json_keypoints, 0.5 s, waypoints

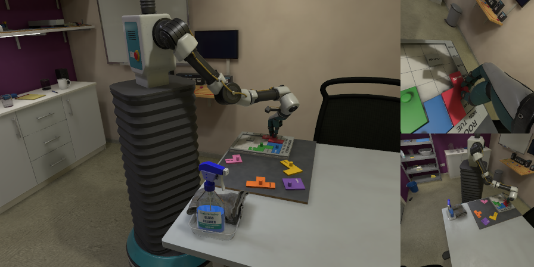R 491 -300 52, -3 0 -100, 35 94 -1, 7, tips 15 33 124, 23 55 125, 6 55 125, -10 43 56, -22 42 51. Base. Camera -603 -1260 664, 51 77 -38, 82 -57 -5
{"arm": {"points": [494.1, -300.7, 172.3, 486.1, -312.7, 52.4, 495.4, -287.6, 52.2], "thumb": [14.6, 33.1, 124.0], "index": [23.4, 54.6, 125.3], "middle": [6.2, 55.0, 125.0], "ring": [-9.9, 43.4, 55.7], "little": [-21.9, 42.0, 51.1]}, "base": [0.0, 0.0, 0.000]}

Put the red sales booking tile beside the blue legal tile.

{"arm": {"points": [494.8, -301.9, 165.7, 487.5, -311.6, 45.9, 494.6, -292.9, 45.6], "thumb": [15.9, 42.8, 121.1], "index": [22.3, 48.6, 123.5], "middle": [5.7, 51.2, 123.8], "ring": [-10.0, 43.7, 55.4], "little": [-21.5, 42.0, 51.2]}}
